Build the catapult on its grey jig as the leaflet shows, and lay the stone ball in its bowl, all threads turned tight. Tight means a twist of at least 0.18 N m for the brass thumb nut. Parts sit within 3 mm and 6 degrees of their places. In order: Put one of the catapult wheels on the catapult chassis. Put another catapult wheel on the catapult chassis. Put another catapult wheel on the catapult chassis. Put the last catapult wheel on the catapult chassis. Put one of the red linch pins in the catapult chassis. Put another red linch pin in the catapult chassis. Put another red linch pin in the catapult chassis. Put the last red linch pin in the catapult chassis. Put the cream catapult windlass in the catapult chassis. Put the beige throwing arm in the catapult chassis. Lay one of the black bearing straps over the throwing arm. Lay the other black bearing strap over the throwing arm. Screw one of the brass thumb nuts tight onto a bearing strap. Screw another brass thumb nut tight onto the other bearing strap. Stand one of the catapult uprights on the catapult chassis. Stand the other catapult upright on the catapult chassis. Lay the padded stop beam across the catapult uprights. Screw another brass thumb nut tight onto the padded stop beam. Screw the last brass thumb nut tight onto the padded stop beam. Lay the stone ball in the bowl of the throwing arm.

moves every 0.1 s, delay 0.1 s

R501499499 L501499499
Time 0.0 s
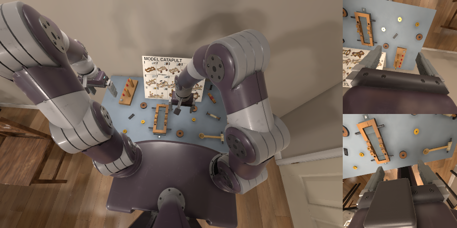C564 R511662337500600501599500489094e529547302 L419637345500600500401500511094e443535296 E507564

R501502499 L501501499
R501508499e500509500 L501508498e500509500
R501516499e500517499 L501516498e500518499
R501523499e500523500 L501523499e500523500
R501526499e499525503 L501526499e499523503
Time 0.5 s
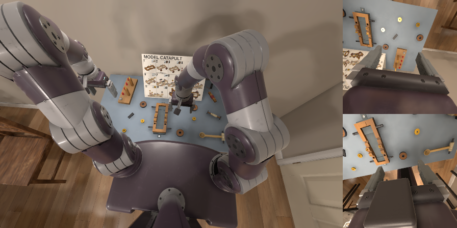C564 R511662337500600501599500489094e529546302 L419637345500600500401500511094e443534297 E507564

R501524499e499523502 L501524499e499522502
R501521499e500521500 L501520499e500521500
R501519498e500520499 L501518498e501520499
R501517498e501519498 L501516498e501519498
R500511499e502515496 L501511499e502517496
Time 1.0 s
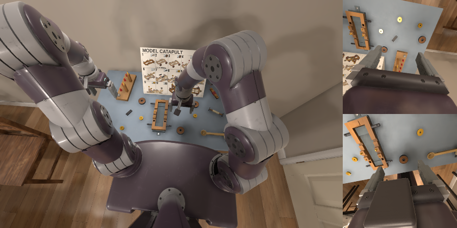C564 R511663337500600501599500489094e528547303 L419638344500600500401500511094e443534297 E507564

hold
hold
R501499499
hold
hold
E496497
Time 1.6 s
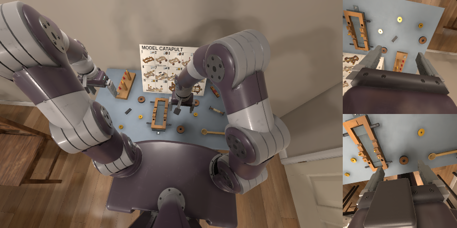C564 R511662337500600500599500489094e529547302 L419637345500600500401500511094e443535296 E507564

E484485
E472474
E471473
hold
hold
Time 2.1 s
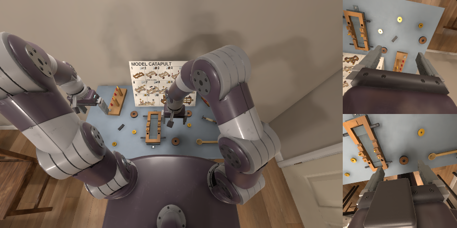C559 R501663336500600500600500499094e522549303 L409638335500600500400500501094e437536289 E501558

hold
hold
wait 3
R507499500500502500500 L504503502501501497472
R515499502500505500500 L508509506503503492500
R528499505500509500500 L514520513507506485500
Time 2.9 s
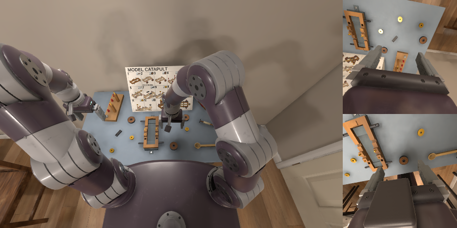C558 R500663336500600500600500500094e521549303 L407639333501600501400501499092e436537288 E500557

R540499508500513500500 L520529520512508480500
R549499511500517500500 L524536527519510479500
R556498512500519500500 L525540532526510480500
R559498512500520499500 L525542535532508486500
R558498512500520499500 L523543536535506493500
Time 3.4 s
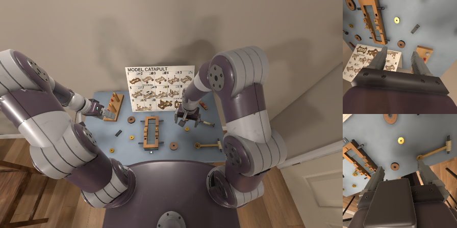C558 R521663342499600500597501475094e534547306 L417656345536591523407532520066e423548299 E500557

R553498511500519499500 L521544535535505501500
R546498509500516499500 L518544533532504508500
R534499506500511499500 L514544527525503512500
R521500503500507499500e507501503 L511540520518502513500e510548510
R510500501e503501503 L506530510510500508500e511536502
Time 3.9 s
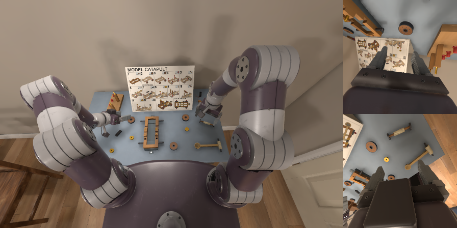C558 R546662348498600500584501447094e547548308 L428680364539567562411511544066e416575311 E500557

R503499500e501500502 L502519502504499504500e506522498
Re499499502 L501508499e503510498
hold
hold
L500499499500500500500
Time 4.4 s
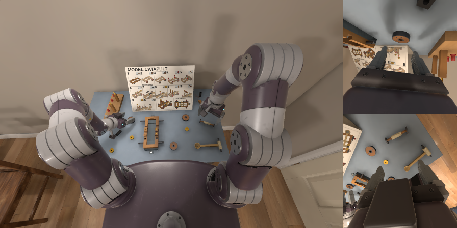C558 R549662348499600500583501444094e548547309 L430690367534564568411500545066e420586312 E500557

hold
hold
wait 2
R501499498 L501499499
hold
hold
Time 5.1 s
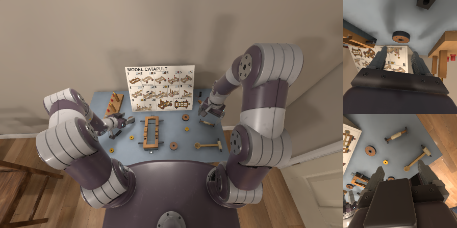C558 R549662348499600500583501444094e548547309 L429690367534564568411500545066e419585312 E500557

hold
L502502501
L504506503
Re500500501 L505510505501500500500e505514501
Re500500502 L505512504e506517498
Re500500502 L503512502e504516499
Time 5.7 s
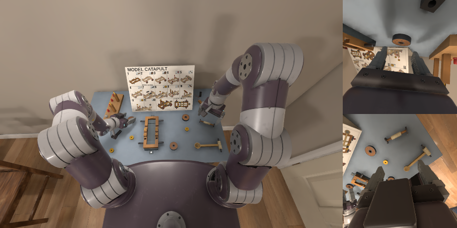C558 R549662348499600500583501444094e548547309 L431693369535564569411500545066e421589312 E500557

Re500500502 L501512500500500500500e501514500
Re500500502 L500511499e501512499
L500508499e501510498
L501504499
hold
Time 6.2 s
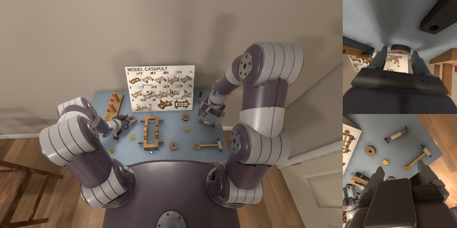C558 R549662348499600500583501444094e548546309 L432699369535564569411500546066e422595312 E500557

hold
L500499499
L500499499500500500460
L500499499500500500460
L500499499500500500460
L500499499500500500490
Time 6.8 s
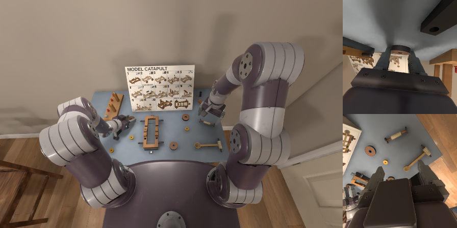C558 R549661348499600500583501444094e548546309 L432699369535564569411500545048e422596312 E500557

L501499499500500500490
L501499499500500500490
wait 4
L500494500
L500489499500499499500
L501487499498497495500e501492495
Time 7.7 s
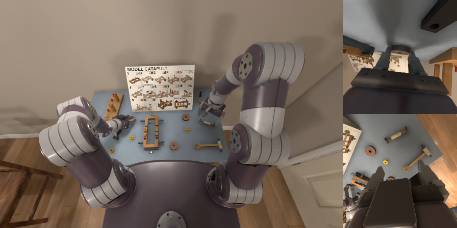C558 R549661348499600500583500444094e548546309 L432697369535564569411500545048e422595312 E500557

L503490498495494489500e500494497
L504492498491491483500
L505494498487488479500
L505496497485487477500
L505496496483487476500
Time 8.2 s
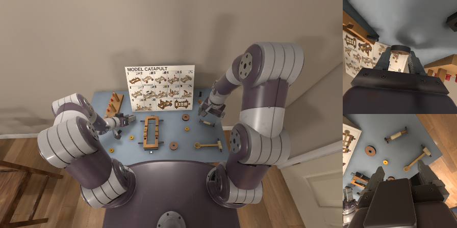C558 R549662348499600500583501444094e548547309 L433693369542564565409531528048e421591312 E500557

L505497496481486476500
L506498496480486477500
L506498496478486478500
L506498496476485478500
L506498496474485479500
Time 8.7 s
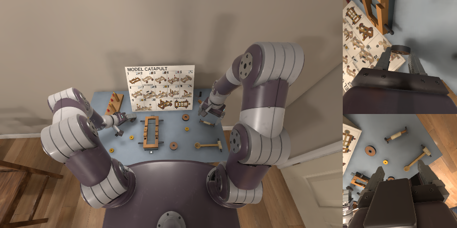C558 R549662348499600500583501444094e548547309 L436693367554565553430570485048e417590316 E500557

L506498496473485481500
L505499495472485483500
L505499495471485485500
L505499495472486488500
L504499495472486490500
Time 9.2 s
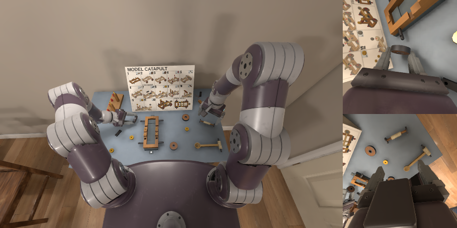C558 R549662348499600500583501444094e548547309 L439693365564569535465566433048e415589321 E500557

L504500495472486492500
L504500495473487495500
L504501496475487497500
L503501496476488498500
L503503496478489499500
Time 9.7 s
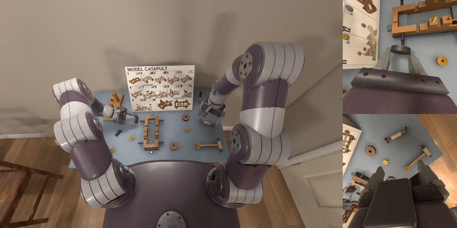C558 R549662348499600500583501444094e548547309 L440693362566574515492527404048e417588326 E500557

L502505496480490501500
L502507497487493501500
L501509498493496501500
L501506499
hold
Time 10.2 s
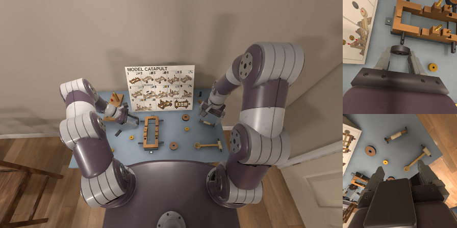C558 R549662348499600500583501444094e548546309 L441697361564577504505501400047e419592329 E500557

hold
L504499499500499498500
L507498499500499496500
L507497499
L505498499501500498500
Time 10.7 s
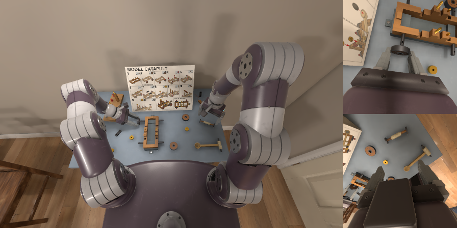C558 R549662348499600500583500444094e548547309 L443697361567575504506500400047e419593329 E500557

L505498499
L505499499500500500500
L505499499
L504499499
hold
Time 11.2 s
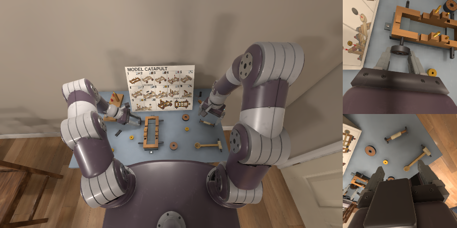C558 R549662348499600500583501444094e548547309 L445697361567574505506501400047e420592330 E500557

hold
R501499499 L507500500
L511500500
L516500500
L515500500
L513500499
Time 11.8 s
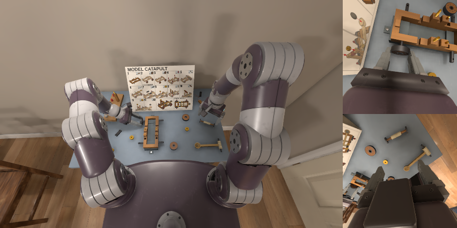C558 R549661348499600500583501444094e548546309 L449696362567574504506501400047e422592331 E500557

L510500499
L507500500
L503500499500500500513
hold
hold
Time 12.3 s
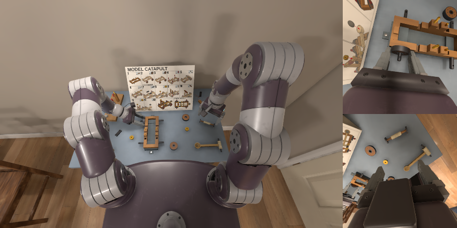C558 R549661348500600500583500444094e548546309 L453697362567574504506500400060e425591331 E500557

L501499500
hold
hold
L498496499
L494492499
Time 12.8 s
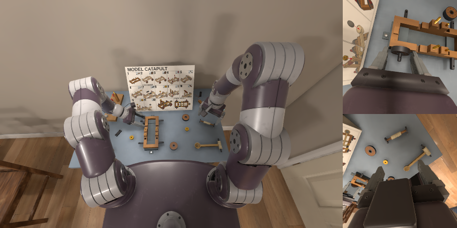C558 R549661348499600500583501444094e548546309 L453697362567574504506500400060e425591331 E500557

L491488499
L488486497499500500506
L485485488495501503500
L481486478490503506500
L478488462483508512500
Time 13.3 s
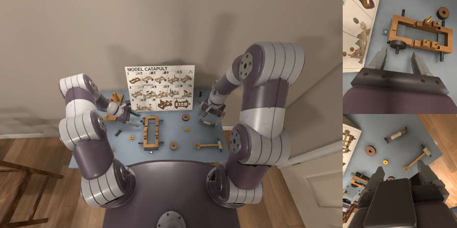C558 R549661348499600500583501444094e548546309 L446690358565576500505496400066e422586329 E500557

L474489451477512519500
L469491449478514525500
L464492454481514529500
L458492461486514532500
L451493468491514534500
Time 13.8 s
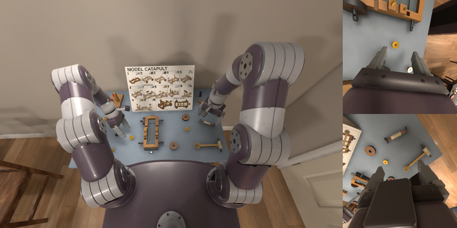C558 R549661348499600500583500444094e548546309 L429685334527588461495461408066e426575326 E500557

L444495477497512535500
L438496487502511536500
L434497496508509535500
L432499505514507534500
L432501512519506532500
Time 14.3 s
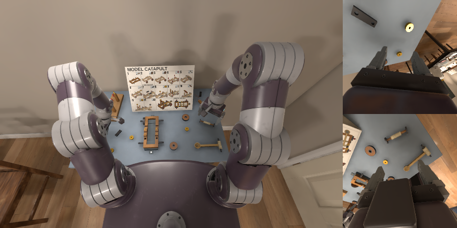C558 R549661348499600500583501444094e548546309 L397684326464586464505463407066e429570322 E500557

L435503518521506528500e484519493
L447509520520506521500
L459515520518505516500
L477516513512503509500
L493514504505502504500
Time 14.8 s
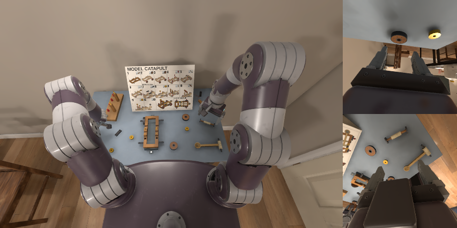C558 R549661348499600500583501444094e548546309 L368688335431572494506498400066e421580319 E500557

L500508500
hold
L501500499
hold
L500500499
L496502499
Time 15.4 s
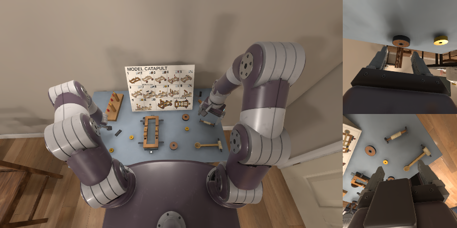C558 R549661348499600500583501444094e548546309 L367692336429571496505500400066e420585319 E500557

L492505499501500500500
L493509500
L497513499
L499512499
L501510499
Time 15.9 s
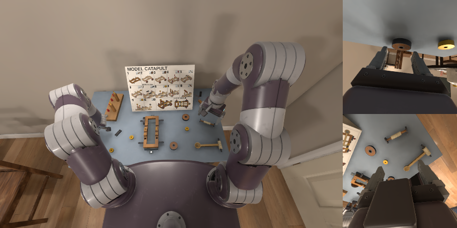C558 R549661348499600500583501444094e548546309 L364696336429571497505501400066e417589319 E500557

L501505500
hold
hold
L500499499500500501460
L500499499500500501460
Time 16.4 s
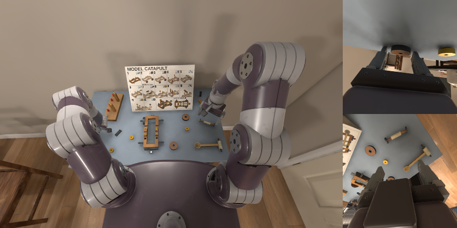C558 R549661348499600500583501444094e548546309 L364699336429571497505501400066e417592320 E500557

L501499499500500500460
L501499499500500500490
L501499499500500500490
L500499499500500500490
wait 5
L501494499
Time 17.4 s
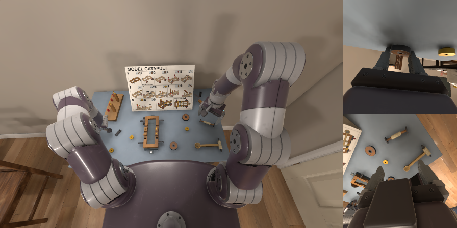C558 R549661348499600500583501444094e548546309 L364699335429570497505501400048e417592320 E500557

L501488498
L504484491497499499500
L507483481492497497500
L514486464484494493500
L520489448477491488500
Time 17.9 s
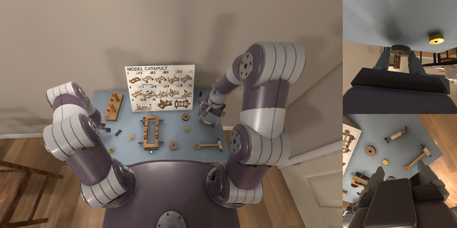C558 R549661348499600500583500444094e548546309 L366692330432572489507492401048e418586319 E500557

L524490440475488483500
L527490438476485479500
L532491443479483476500
L536491449483482473500
L542493458489482470500
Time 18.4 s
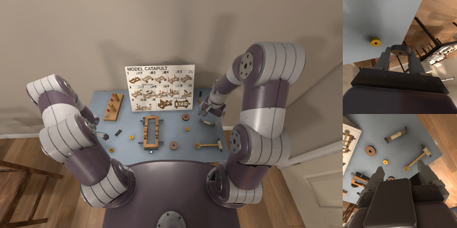C558 R549661348499600500583501444094e548546309 L381688300467578447518450415048e413576316 E500557

L549494468494482468500
L556495480499483468500
L562496490504484468500
L565499503511486468500
L565501516517487470500
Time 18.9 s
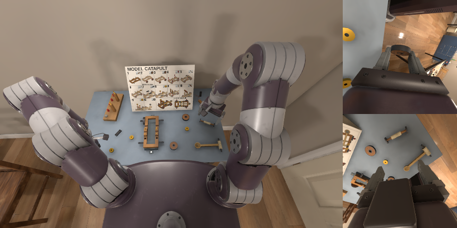C558 R549661348499600500583500444094e548546309 L410685289529577444508439421048e405573310 E500557

L560503529522488473500
L553506539525489477500
L544509548527491482500
L535511554528494487500
L527513551526496492500
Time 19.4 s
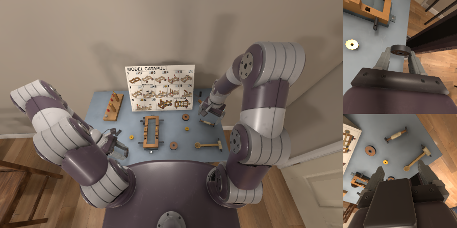C558 R549661348500600500583500444094e548546309 L438689309567572483503474403048e405578312 E500557

L519515542522497496500
L511516524514498498500
L504514509
L500508501
L500503499
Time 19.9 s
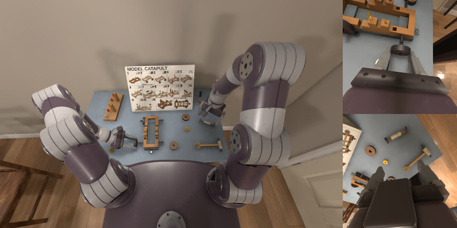C558 R549661348499600500583501444094e548546309 L445697324571570503504500400048e407587317 E500557

L501500499501500501500
hold
hold
L502500500
L503500500500499500500
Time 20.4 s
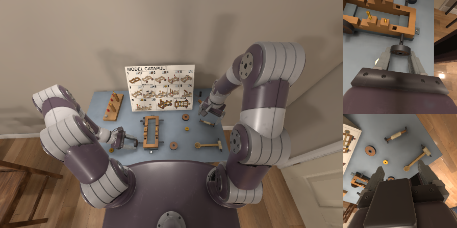C558 R549661348499600500583501444094e548546309 L445697324571571504504500400048e407587317 E500557

L504500499
L504499499
L504499499
L505499500
L505499500
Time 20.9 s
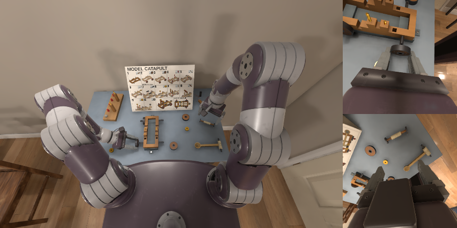C558 R549661348499600500583501444094e548546309 L447697324571571504505500400048e408587317 E500557

L504499499
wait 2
L501499499
hold
L501499499
L504499499
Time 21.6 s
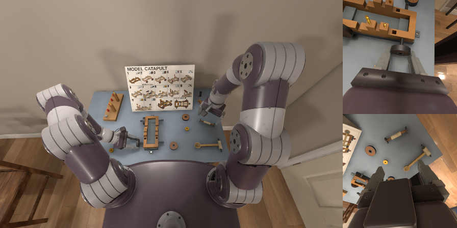C558 R549661348499600500583501444094e548546309 L448697324571571504505500400048e410587318 E500557

L508499499
L511499500
L513499500
L512499500
L509499499
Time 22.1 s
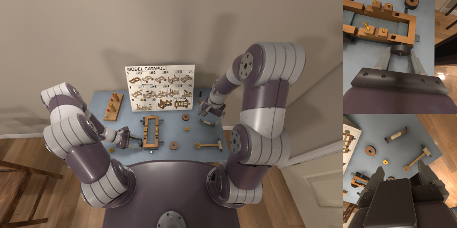C558 R549661348499600500583500444094e548546309 L452697324571571504505500400048e413587320 E500557

L505499499
L502500499500500500511
hold
hold
hold
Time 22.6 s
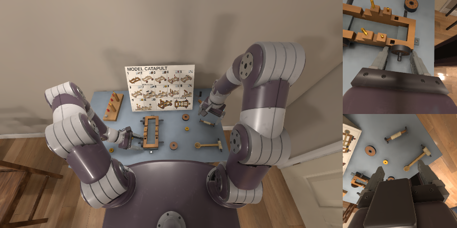C558 R549661348499600500583501444094e548546309 L455698324571571504505500400059e415587320 E500557

hold
hold
R498502501499499497472 L497495499
R494506504497498493500 L493492499
R488512508498496486500 L490489499
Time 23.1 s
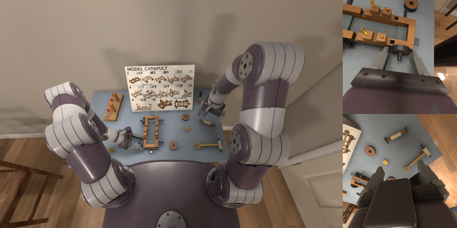C558 R548661348501600500583499445086e547547309 L454697324571571504505500400059e414587320 E500557

R483517513500493479500 L487487500500501500500
R479520519507492475500 L482483503503504502500
R477521523516491475500 L478480507506508504500
R476520525524491479500 L473477511510517507500
R475519526529491486500 L469476515513525510500
